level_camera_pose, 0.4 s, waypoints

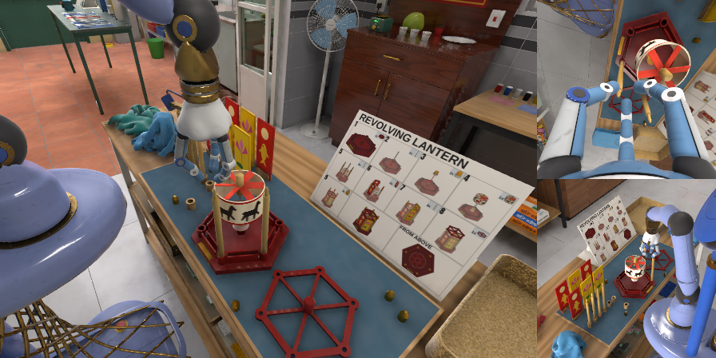R -98 326 431, 1 100 1, 91 -1 41, 24, tips 0 -20 147, 18 10 147, -17 10 147. Base. Camera 1396, 2 62 79, 100 -4 0
R475581358501600501591499541024t500500500i500500500m500500500 B500500500

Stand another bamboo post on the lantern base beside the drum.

R464583395500600500599500515024m499500500
